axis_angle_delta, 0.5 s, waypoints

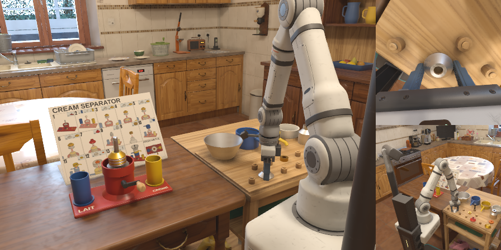R 380 -171 22, 0 0 -100, 63 -77 0, 57. Base. Camera -256 676 582, 75 -57 -33, -61 -79 -3

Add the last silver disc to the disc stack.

position: 2.1 3.9 4.5; rotation: 0.61 0.29 -0.74 0.8; gripper: 5.0
base: 0.0 0.0 0.0
